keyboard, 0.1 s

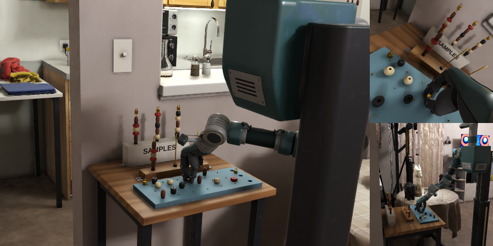R 39 541 1322, -2 100 4, -50 -5 87, 6, tips 15 33 124, 24 53 126, 7 54 126, -10 40 66, -21 39 60. Base. Camera 574, 1 26 96, 100 -5 0

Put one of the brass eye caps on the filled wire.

> x6 thumb 0 2 -1 ring 0 0 -3 little 0 0 -2
